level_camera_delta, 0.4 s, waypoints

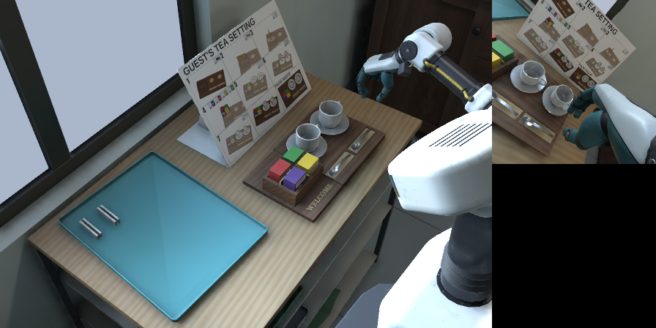R 319 896 1099, -1 100 0, -84 -1 54, 24, tips 15 28 124, 23 67 125, 6 66 126, -9 40 66, -22 39 59. Base. Camera 1061, -1 72 69, 100 1 0

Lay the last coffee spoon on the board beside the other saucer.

R511472515500500499500t500500500i500500500m500500500r500500500l500500499 B500500500
